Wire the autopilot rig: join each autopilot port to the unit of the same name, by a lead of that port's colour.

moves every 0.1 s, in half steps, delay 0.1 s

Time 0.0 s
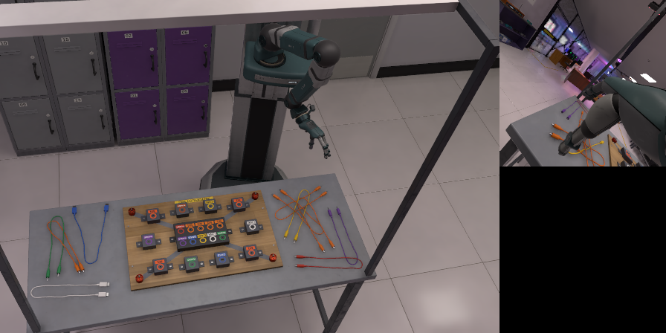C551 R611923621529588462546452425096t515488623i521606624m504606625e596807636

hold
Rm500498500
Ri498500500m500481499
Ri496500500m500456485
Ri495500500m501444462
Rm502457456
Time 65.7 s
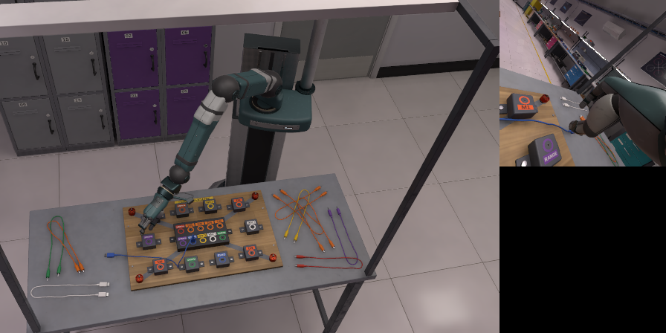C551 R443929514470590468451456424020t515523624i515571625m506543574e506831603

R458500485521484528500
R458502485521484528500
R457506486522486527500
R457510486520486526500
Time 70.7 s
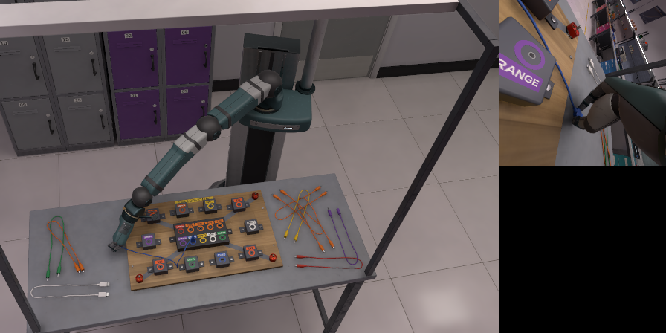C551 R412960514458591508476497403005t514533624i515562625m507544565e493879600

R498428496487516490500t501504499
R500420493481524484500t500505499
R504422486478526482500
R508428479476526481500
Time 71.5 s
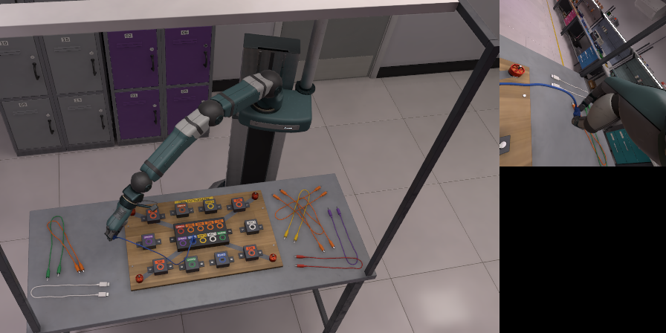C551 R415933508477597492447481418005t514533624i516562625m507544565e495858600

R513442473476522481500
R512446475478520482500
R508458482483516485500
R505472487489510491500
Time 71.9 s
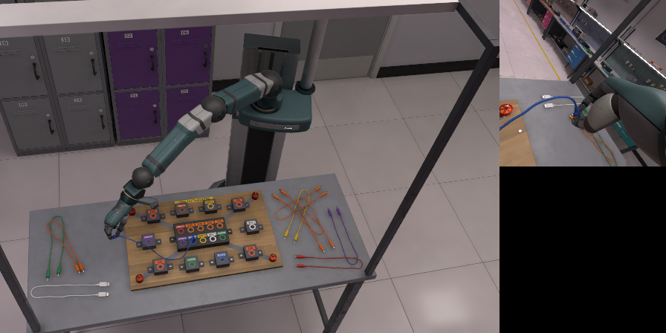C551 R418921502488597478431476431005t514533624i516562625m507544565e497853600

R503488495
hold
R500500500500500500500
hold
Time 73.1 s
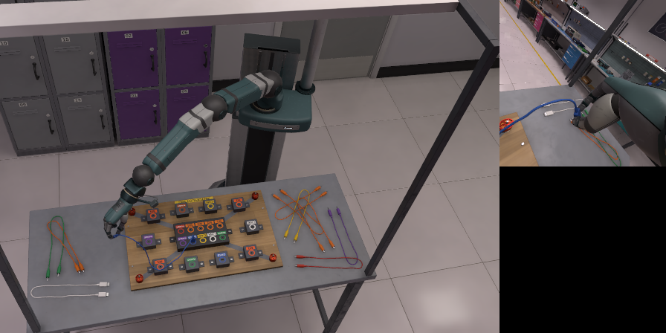C551 R419917500491596474427476436005t513533624i516562625m507544565e497851600

hold
hold
hold
hold
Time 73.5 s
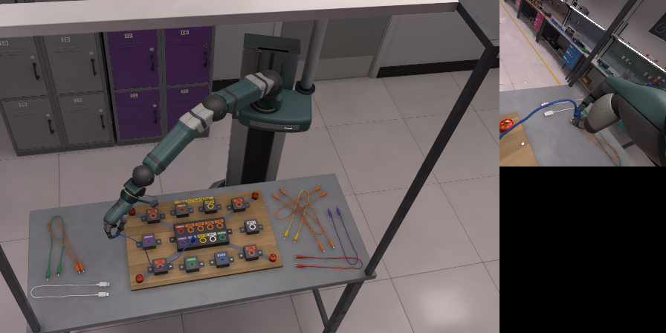C551 R419917500491596474427476436005t513533624i516562625m507544565e497851600

hold
hold
hold
hold
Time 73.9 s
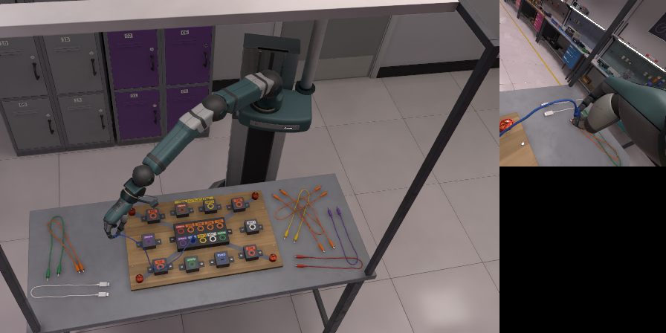C551 R419917500491596474427476436005t513533624i516562625m507544565e497851600

Rt502505499
R508500498
R519500491498498499500
R542498480498496496500
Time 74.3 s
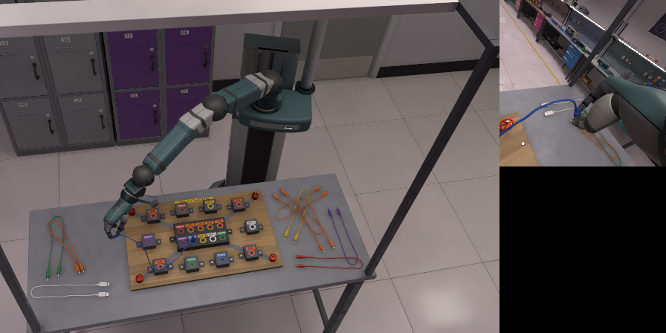C551 R419917500491596474427476436005t513533624i516562625m507544565e497851600

R564498470498494496500
R580498463496494495500
R590500457496492495500
R592500457496492495500
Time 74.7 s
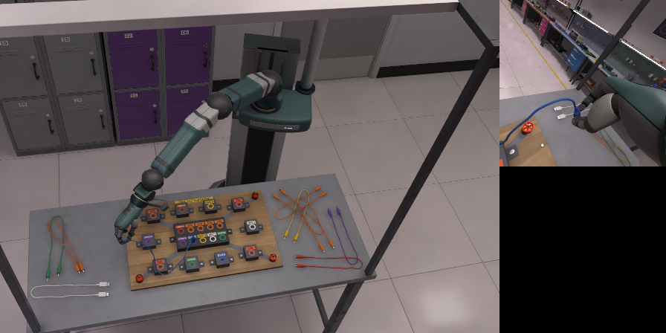C551 R431917494495596472429476434005t514533624i516562625m507544565e502846598

R593498455496492495500
R595498456497492494500
R595500456497492494500
R593500455497492494500
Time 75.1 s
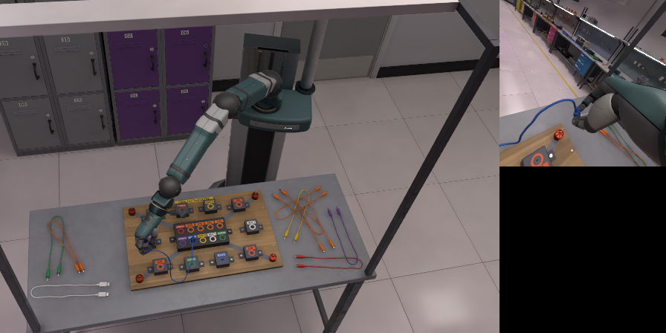C551 R451917485500595469432477430005t514533624i516562625m507544565e510842594

R593500455497490494500
R593500455497490494500
R593500455497490494500
R593500455497492494500
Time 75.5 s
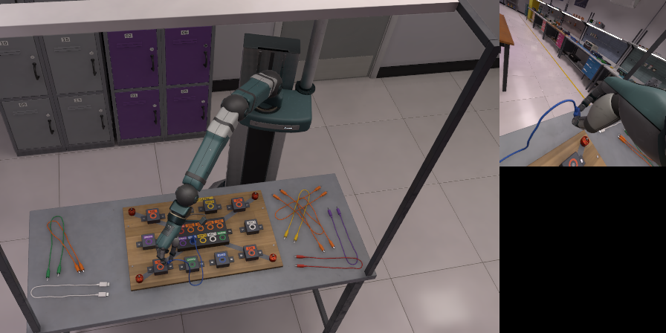C551 R470917476506594467436478426005t514533624i516562625m507544565e517841591

R593500455497492494500
R593500455497492494500
R593498455497490494500
R592500457497492494500
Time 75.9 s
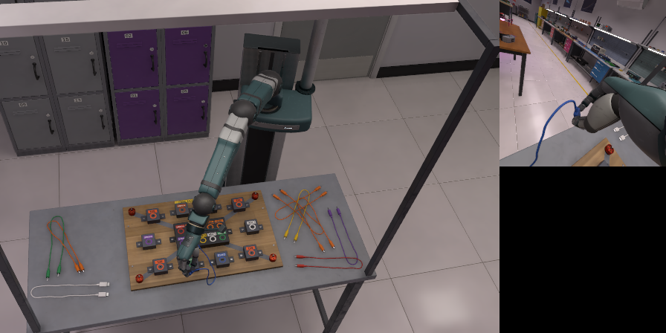C551 R490917467513593465440479423005t514533624i516562625m507544565e525843587

R590500457497492494500t500504499
R574498465497494494500
R554500476498494496500t500505499i501494499
R530498485i500495499
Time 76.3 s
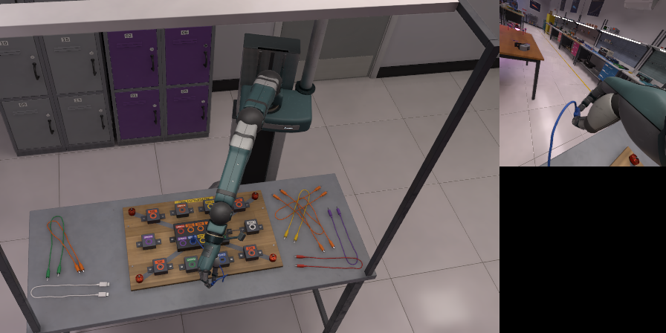C551 R508917458519592465443481420005t513533624i516562625m507544565e531848583

R513500494
hold
R502500501i501495499
hold
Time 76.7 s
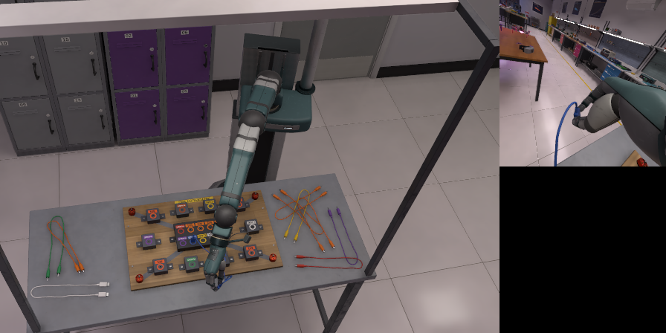C551 R511917456520591464444481419005t513533624i515561625m507544565e533850582

hold
hold
B500500495
B499500484
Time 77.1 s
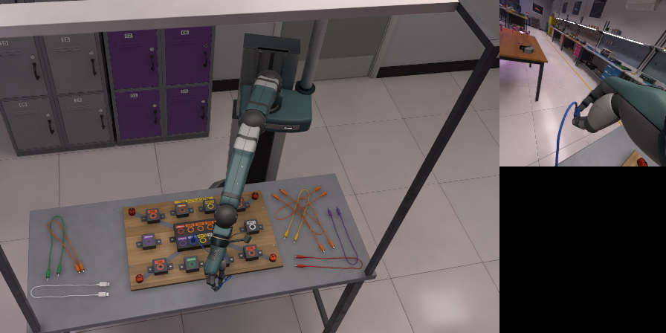C551 R512917456520591464444480419005t513533624i516561625m507544565e533849582

B498500468
R495500501 B497500452
R495500501 B497500439
R497500501 B496500432
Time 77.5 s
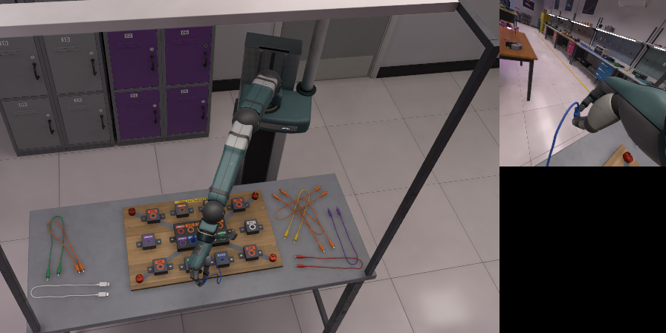C551 R494917461517591463438480424005t513533624i516561625m507544565e525849585

B496500428
R499498502 B496500428
B497500432
R500500500 B497500440
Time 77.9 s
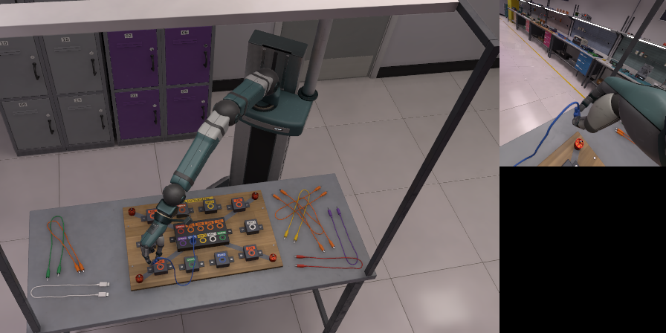C551 R450917479509591460424480438005t513533624i516561625m507544565e507849594

B497500451
R503500499500500500500 B498500465
B499500482
R501500498
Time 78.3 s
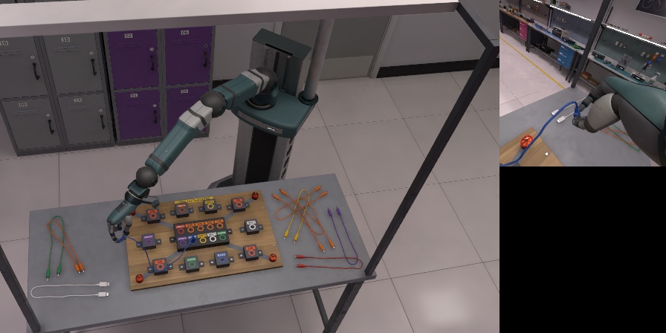C551 R422917498503591459415480450005t513533624i516561625m507544565e495849603

R504500498t501506498
Rt501505498
hold
hold
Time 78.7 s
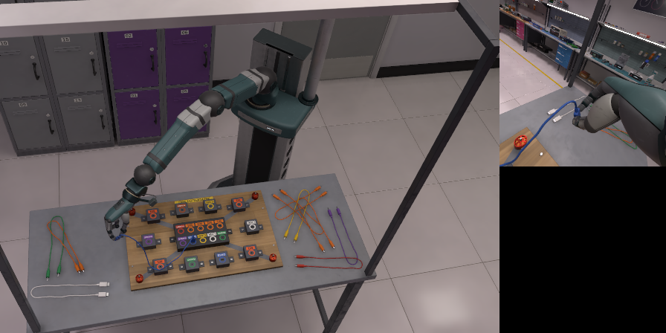C551 R421917498503591459415481451005t513533624i516562625m507544565e495849603

hold
hold
hold
R513500494500498500500
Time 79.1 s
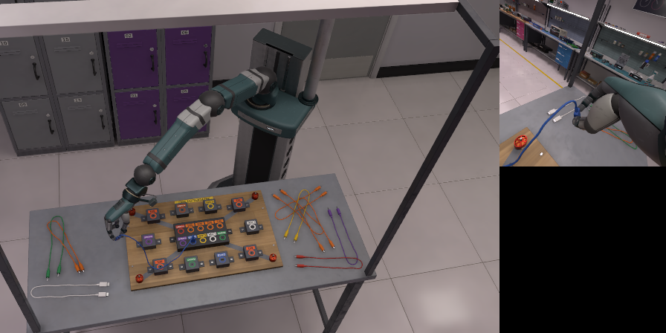C551 R421917498503591459415481451005t513533624i516561625m507544565e495849603

R529500487498498499500
R555500474498496496500
R576500466496494495500
R589498459496492495500
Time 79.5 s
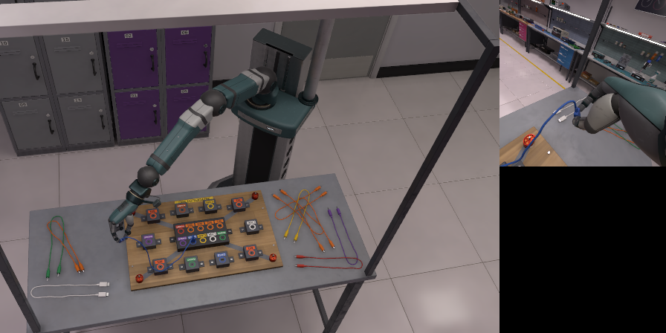C551 R427917496505591458416481450005t513533624i516561625m507544565e497847602

R592498457496490495500
R593500455497490494500
R596500454497490494500
R596500454497492494500
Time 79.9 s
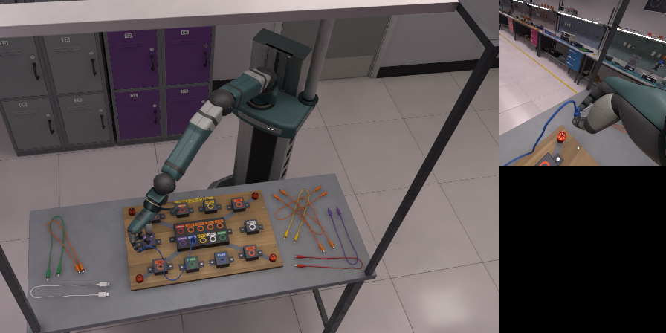C551 R446917487510589456418482445005t513533624i516561625m507544565e504843599

R595500456495492493500
R595500456497490494500
R596500454497490494500
R594500453497490494500
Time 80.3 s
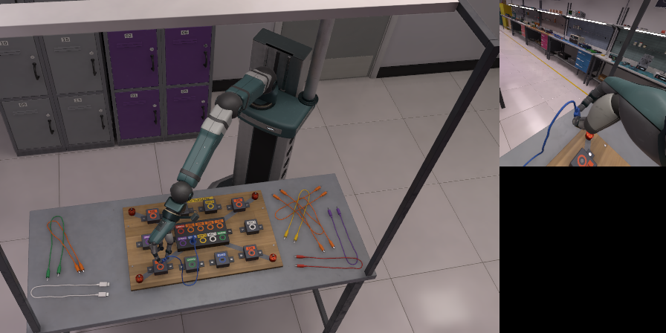C551 R466917478517588455421485440005t513533624i516561625m507544565e512843595

R593500455497492494500
R592500457497492494500
R586500460497492494500
R565498468498494496500
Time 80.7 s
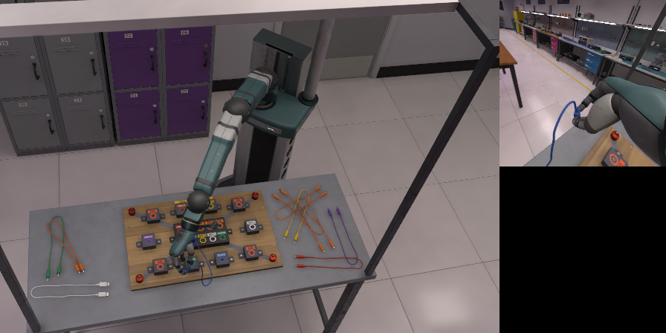C551 R486917469524586454425487435005t513533624i516561625m507544565e519845591

R542500480499496497500t502504499
R521500492
R508500498498500499500
hold
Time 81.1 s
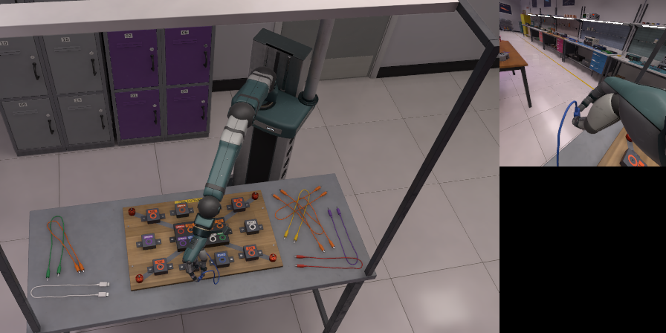C551 R496917464528585455427488433005t514533624i516561625m507544565e523848589

R500498500
hold
hold
hold
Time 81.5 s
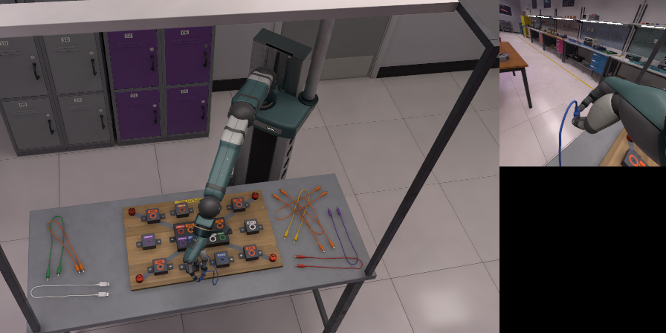C551 R496917464528584454426488433005t514533624i516561625m507544565e523847589

hold
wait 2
B500500496
B499500485
B498500467
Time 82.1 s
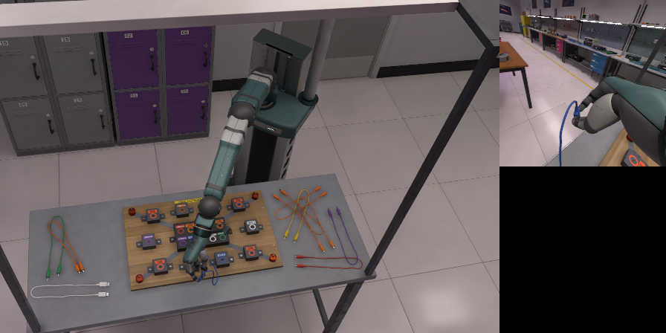C551 R495917464528584454426488434005t514533624i516561625m507544565e523847589

R495498501 B497500450
B497500438
R496500502t500504499 B496500433
B496500433
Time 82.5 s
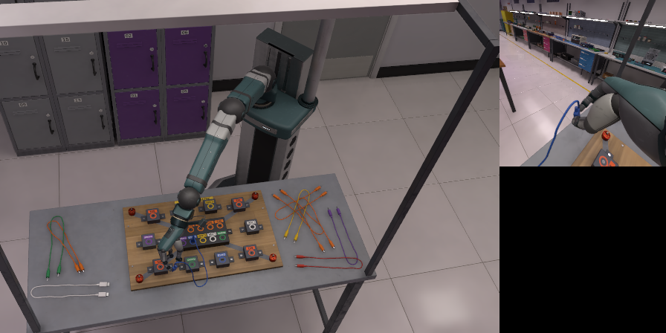C551 R468916474521584451418488444005t514533624i516561625m507544565e512847595

B497500440
B498500452
R501500498 B498500469
B499500486
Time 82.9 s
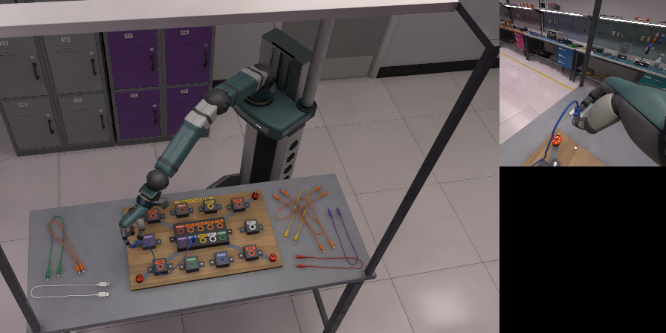C551 R434916493512584448410488459005t513533624i516561625m507544565e498847604

R504498498
hold
hold
hold
